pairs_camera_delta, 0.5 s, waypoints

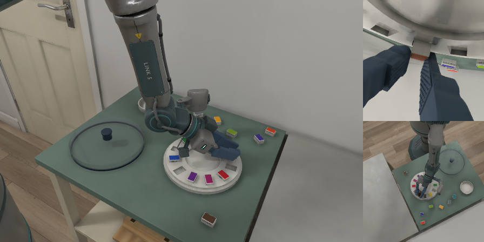R 146 78 759, 80 40 45, -13 -61 78, 18. Base. Camera 1336, 4 -80 -60

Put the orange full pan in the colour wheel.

position x=+0 y=+3 z=+2 grip=+10 | base forward=+0 left=+0 turn_left=+0.0
